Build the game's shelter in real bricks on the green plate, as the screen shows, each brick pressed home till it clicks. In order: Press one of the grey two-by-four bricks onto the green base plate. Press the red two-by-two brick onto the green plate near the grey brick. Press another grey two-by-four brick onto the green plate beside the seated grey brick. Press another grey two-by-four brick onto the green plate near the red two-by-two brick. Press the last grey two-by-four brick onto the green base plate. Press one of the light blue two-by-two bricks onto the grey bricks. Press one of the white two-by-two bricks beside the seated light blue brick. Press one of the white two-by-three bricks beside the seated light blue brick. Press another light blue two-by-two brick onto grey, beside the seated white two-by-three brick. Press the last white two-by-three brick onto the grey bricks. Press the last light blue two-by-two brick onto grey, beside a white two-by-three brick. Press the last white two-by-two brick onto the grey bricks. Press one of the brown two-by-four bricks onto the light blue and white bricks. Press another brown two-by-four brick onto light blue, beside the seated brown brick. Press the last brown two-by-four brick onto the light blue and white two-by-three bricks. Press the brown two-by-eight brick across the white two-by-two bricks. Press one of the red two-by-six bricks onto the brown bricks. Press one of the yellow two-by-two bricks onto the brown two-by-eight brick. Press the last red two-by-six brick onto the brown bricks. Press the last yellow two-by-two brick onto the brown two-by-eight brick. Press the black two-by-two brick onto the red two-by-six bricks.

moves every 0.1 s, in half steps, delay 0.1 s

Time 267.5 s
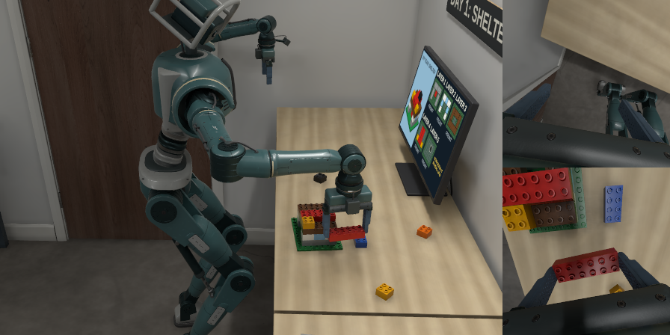C528 R559712553500600500599500516094e484656547 L514687786500600500513500401110e447651813

R463474586500506500500
R460486593500506500500
R460492593502508500500
R463500588502508502500
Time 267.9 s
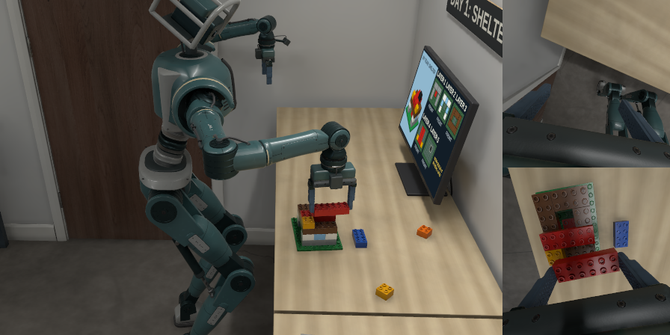C528 R551706572500600499599500511094e480654546 L514687786500600500513500401110e447651813

R468508578502508502500
R478516555502506500500
R487520532500504500500
R494514515
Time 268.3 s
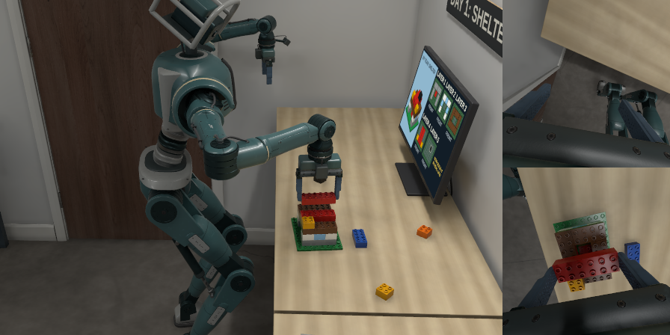C528 R545708586500600500600500506094e481654546 L514687786500600500513500401110e447651813

hold
hold
hold
hold
R502516498500502500500
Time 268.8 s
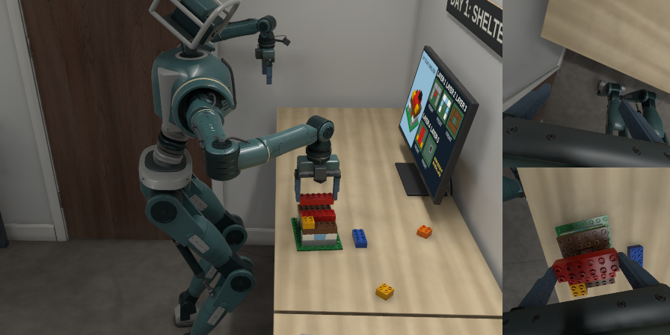C528 R544709587500600500600500506094e481654546 L514687786500600500513500401110e447651813

R502530498
R502530498
R502522496
R500518496
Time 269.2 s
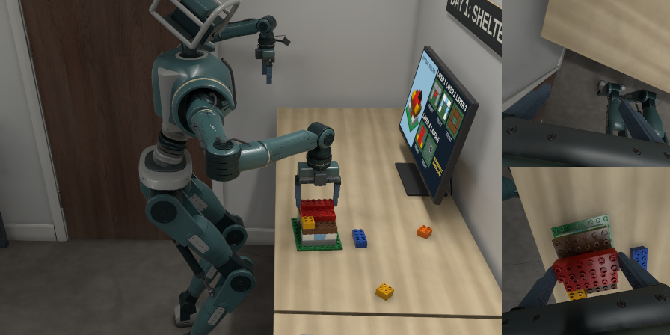C528 R544715587500600500600500505094e481655546 L514687786500600500513500401110e447651813

R500516498
R500516500
R500518502
R500526502
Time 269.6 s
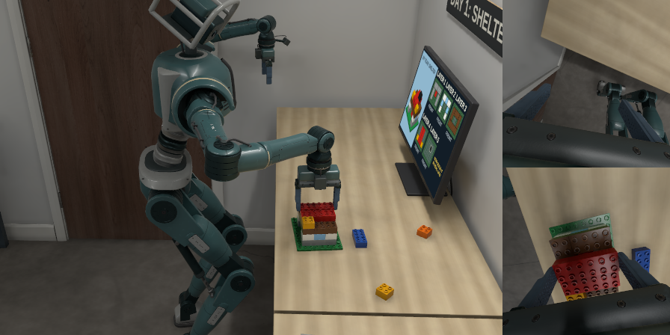C528 R544716586500600500600500505094e482655546 L514687786500600500513500401110e447651813

R498530500
R498532500
hold
hold
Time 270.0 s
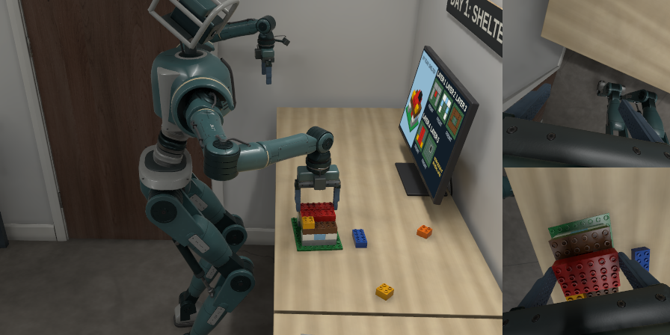C528 R544717586501600499600499505095e481655546 L514687787500600500513500401110e447651813

hold
R498514502
R498502502
R498498502
hold
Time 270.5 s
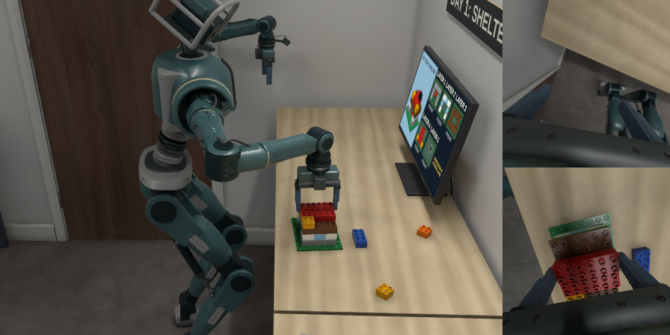C528 R544717586500600500600500505094e481655546 L514687786500600500513500401110e447652813

R498502502
R498506500
R498512500
R498518500
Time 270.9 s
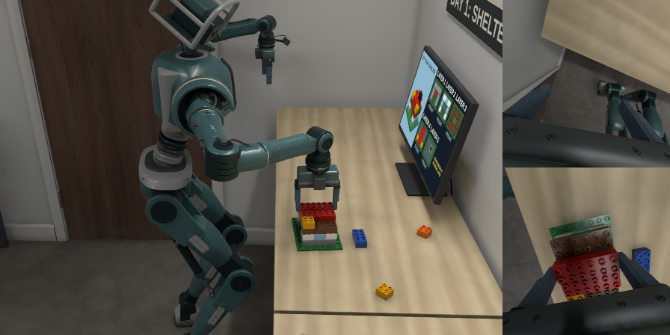C528 R544717587501600499600499505094e481655546 L514687786500600500513500401110e447651813

R500524500
R498530500
R498526500
hold
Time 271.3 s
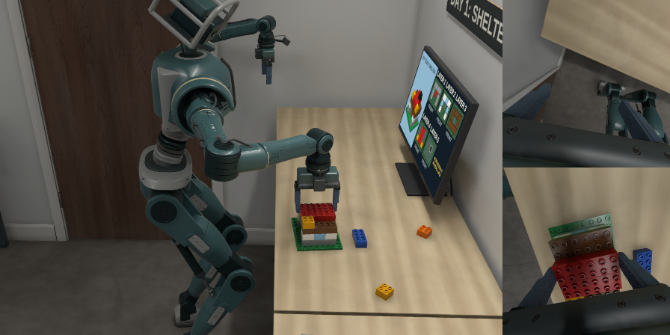C528 R544718587500600500600500505094e481655546 L514687786500600500513500401110e447651813

hold
R498516500
R498508500
R498504500
R500500500500500502510
R500500500500500502508
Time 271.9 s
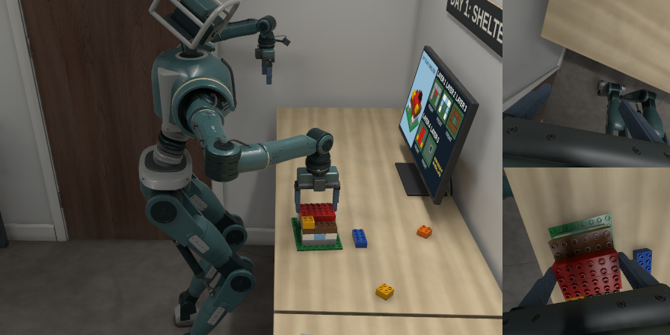C528 R544718587500600500600500505094e481655546 L514687786500600500513500401110e447652813

hold
hold
R500496500
R500472498
